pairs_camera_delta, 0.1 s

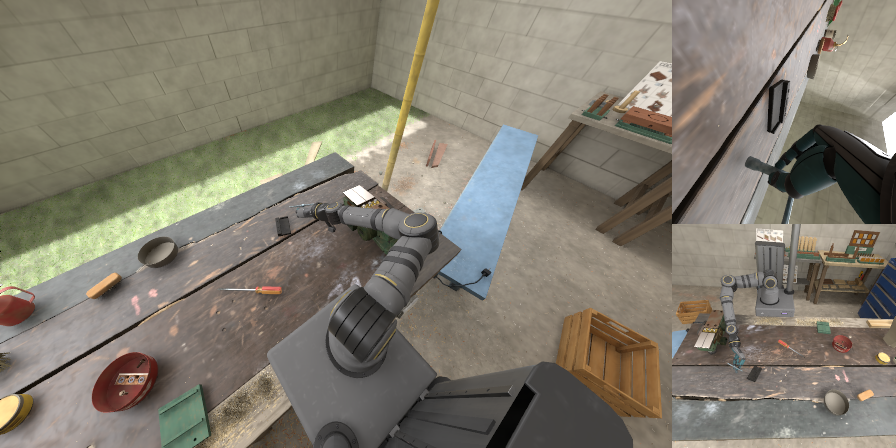R -137 -60 950, -18 -26 95, -98 13 -15, 0, tips 13 31 104, 14 49 105, 6 38 53. Base. Head -38 52. Camera 1559, 0 -62 -78

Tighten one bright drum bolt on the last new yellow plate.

position x=+0 y=+4 z=+3 rotation rx=-1.0 ry=+0.0 rz=+0.0 thumb thumb_x=+1 thumb_y=+10 thumb_z=-3 index index_x=+1 index_y=-10 index_z=-4 middle middle_x=+0 middle_y=+0 middle_z=+1 | base forward=+0 left=+0 turn_left=+0.0 | head pan=+0.1 tilt=+0.0
